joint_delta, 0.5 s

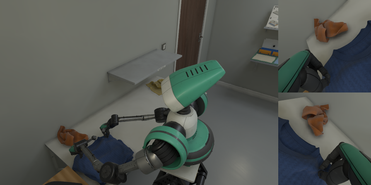R joints 40 11 -46 70 7 -68 48, 590 -71 85, -1 -1 -100, 99 -12 -1, 0, tips 14 31 124, 18 44 123, 6 45 63, -10 43 56, -22 42 51. L joints 50 24 -52 58 46 -47 7, 636 166 86, 0 0 -100, -95 32 0, 0, tips 12 -33 123, 19 -40 121, 6 -45 63, -10 -43 56, -22 -42 51. Torso joints 377. Base. Camera -174 787 1170, 40 -75 -53, -89 -46 -2

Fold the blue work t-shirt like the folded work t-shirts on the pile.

R500505505525504477496500t503521493i503483491m500500500r500499501l500500500 L500514504531499481511500t502490501i498489505m500501512r500503510l501503509
